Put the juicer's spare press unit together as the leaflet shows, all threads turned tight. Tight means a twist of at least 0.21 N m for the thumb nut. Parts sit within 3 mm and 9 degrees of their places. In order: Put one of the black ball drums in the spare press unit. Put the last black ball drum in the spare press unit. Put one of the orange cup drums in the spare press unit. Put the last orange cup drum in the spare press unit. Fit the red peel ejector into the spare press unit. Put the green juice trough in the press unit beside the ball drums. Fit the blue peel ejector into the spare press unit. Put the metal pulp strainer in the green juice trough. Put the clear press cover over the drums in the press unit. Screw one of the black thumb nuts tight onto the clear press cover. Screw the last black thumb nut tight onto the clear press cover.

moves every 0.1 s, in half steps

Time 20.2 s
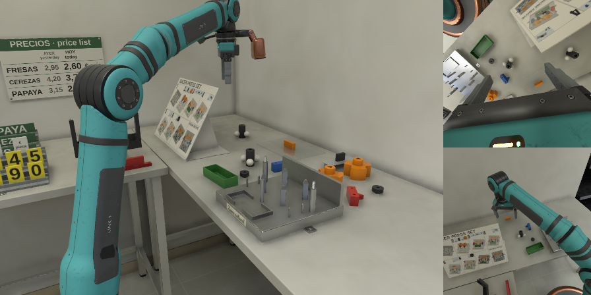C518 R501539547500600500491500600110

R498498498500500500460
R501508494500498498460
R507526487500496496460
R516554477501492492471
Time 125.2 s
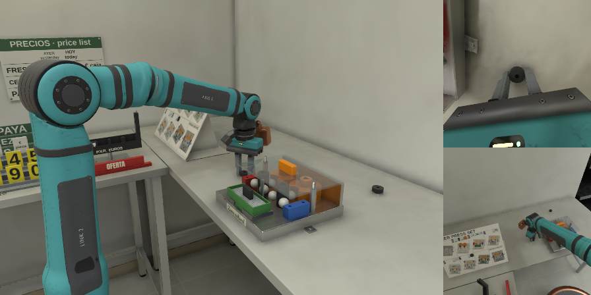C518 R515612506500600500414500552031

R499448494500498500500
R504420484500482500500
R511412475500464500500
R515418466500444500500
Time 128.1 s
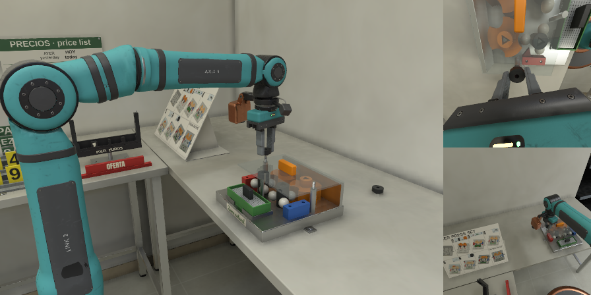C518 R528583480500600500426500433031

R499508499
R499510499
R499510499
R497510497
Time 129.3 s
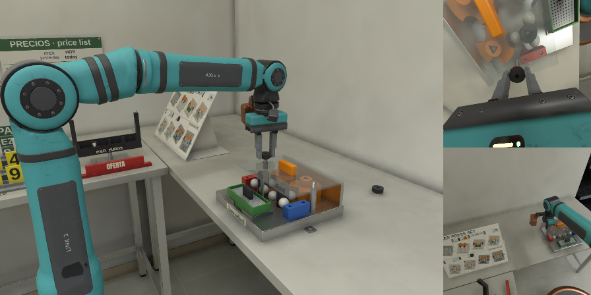C518 R528586480500600500405500469031

R498500499500642500500
R498500498500642500500
R498500498500642500500
R497500499500644500500
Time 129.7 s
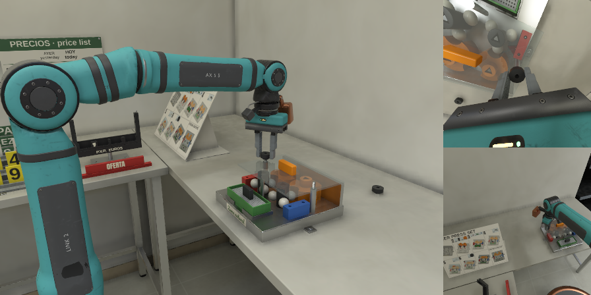C518 R528586480500600500418500558031

R499500498500644500500
R499500498500644500500
R498500499500644500500
R498500499500644500500
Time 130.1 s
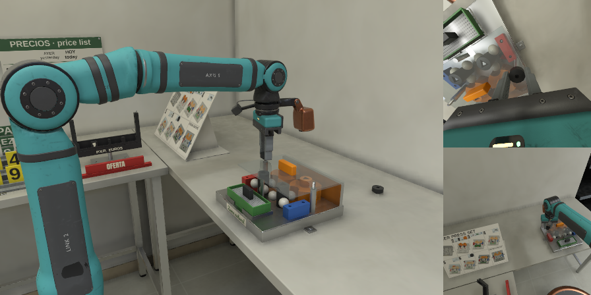C518 R529586480500600500489500599031

R498500498500642500500
R498500498500642500500
R498500498500642500500
R497500499500642500500
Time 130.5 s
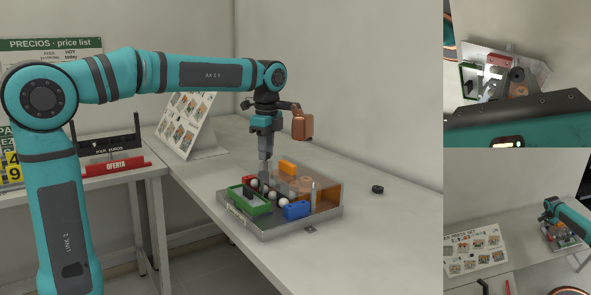C518 R528586480500600500566500575031

R497500500500642500500
R499500499500644500500
R498500499500644500500
R498500499500644500500
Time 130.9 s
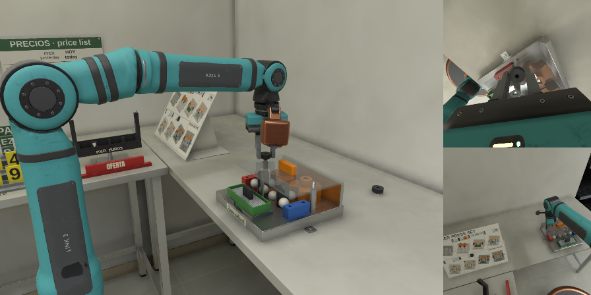C518 R528586480500600500600500500031

R498500500500638500500
R498500498500616500500
R497500499500588500510
R497500499500552500507
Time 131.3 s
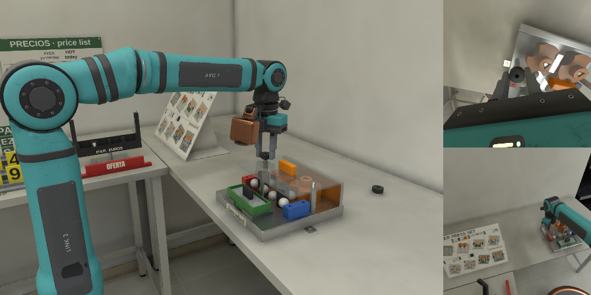C518 R528586480500600500580500439040

R499500498500520500500
R499498498500482500500
R499498498500448500500
R497498500500412500500
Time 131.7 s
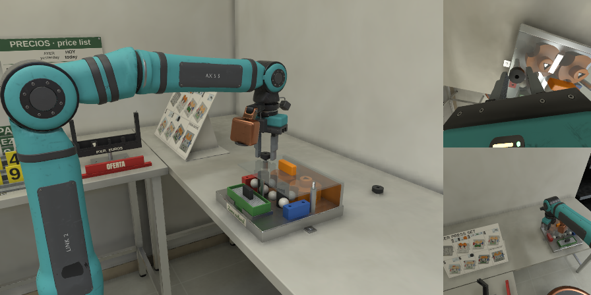C518 R528586480500600500586500449038

R497498499500386500500
R497498499500368500500
R499498498502364499500
R498496498502362500500
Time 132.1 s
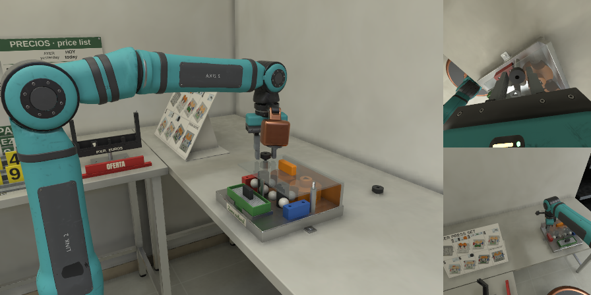C518 R528586480499600500598501521038

R498496498500364498500
R497496497501362498500
R498498499501362498500
R498498499500362500500
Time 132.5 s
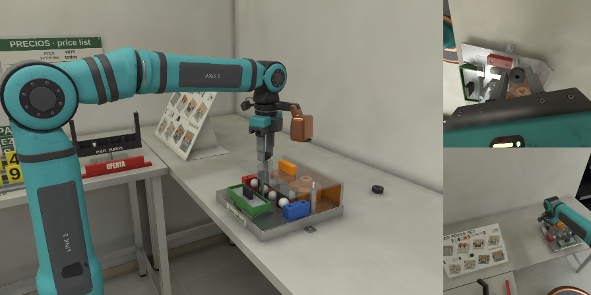C518 R528586480499600500552500585038

R499498498500364500500
R499498498500364500500
R498498499502364500500
R498498498502362500500
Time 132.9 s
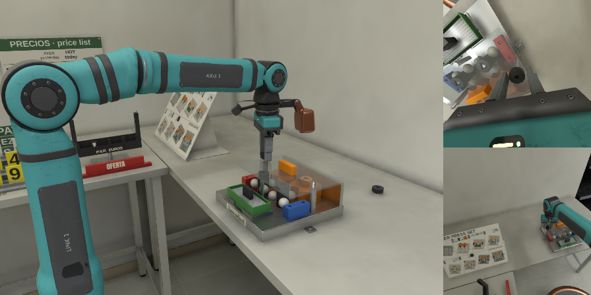C518 R528586480499600500475500597038

R496498497502362498500
R499496497501362498500
R498496499501364498500
R499496499500364500500
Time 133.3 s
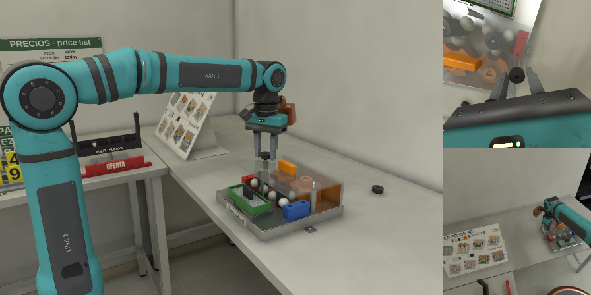C518 R528586480500600500412500548038

R499498498500364500500
R498498496500362500500
R498498498500362500500
R498498498500362500500
